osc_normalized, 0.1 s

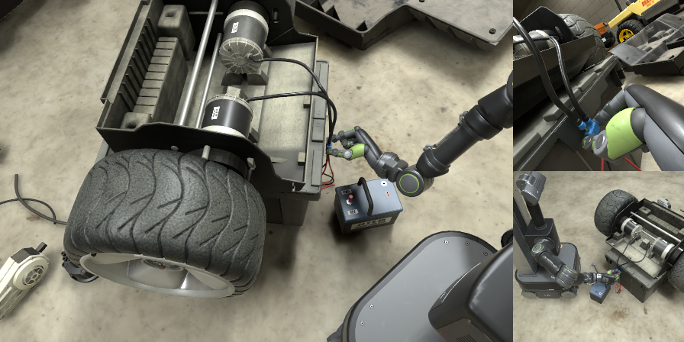R 518 -118 255, 67 70 -25, 72 -69 4, 10, tips 17 30 113, 20 61 112, 7 50 62, -13 48 55, -26 46 51. Camera 172 295 1119, 42 -23 -88, -63 -77 -10

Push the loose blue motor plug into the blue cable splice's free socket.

[-0.014, 0.013, -0.001, 0.000, 0.000, 0.000, 1.00, 0.000, 0.000, 0.000, 0.000, 0.000, 0.000, 0.000, 0.000, 0.000, 0.000, 0.000, 0.000, 0.000, 0.000, 0.000]
